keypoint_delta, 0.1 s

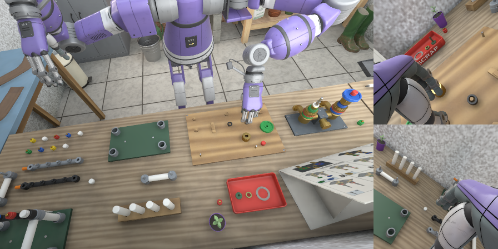R -424 346 442, 0 100 0, 14 0 -99, 96, tips 15 -12 123, 21 106 124, 4 106 125, -13 107 122. L 171 592 397, 0 100 0, 5 0 100, 27, tips 15 -26 124, 24 -68 125, 6 -68 125, -10 -40 66. Base. Camera 663, -8 85 52, 100 9 0

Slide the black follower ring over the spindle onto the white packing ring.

R500500500500501500500501500 L465522500498501496499500505t499501500i500500500m500501500r500500501 B500500500
